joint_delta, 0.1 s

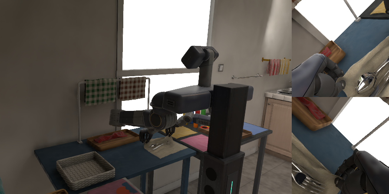R joints 76 52 -96 102 32 -47 24, 530 -259 48, 21 0 -98, 96 18 21, 0, tips 16 42 122, 21 56 125, 4 56 125, -13 51 122, -28 53 110. L joints 11 75 -109 91 22 -69 93, 520 -40 48, 21 0 -98, -96 17 -21, 0, tips 15 -44 122, 21 -56 126, 4 -53 124, -13 -50 121, -28 -52 109. Torso joints 564. Base. Camera -689 894 706, 78 -59 -22, -59 -80 4

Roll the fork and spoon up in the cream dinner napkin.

R558477464532453539503500t501515494i499489496m500495498r500500500l500500500 L498489481528442465539500t503485493i499513495m501503499r500500500l500500500 B500500500
